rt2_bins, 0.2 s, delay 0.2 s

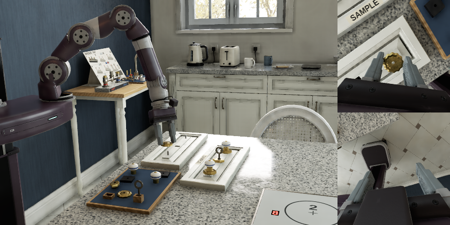R 288 -318 286, 0 0 -100, 0 -100 0, 94. L 415 378 78, 28 -20 -94, -57 -82 1, 43. Base. Camera 1188 -900 551, -50 84 -24, 86 50 -3

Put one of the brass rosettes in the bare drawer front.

0 128 128 128 128 128 128 0 128 128 128 128 128 128 154 128 128 128
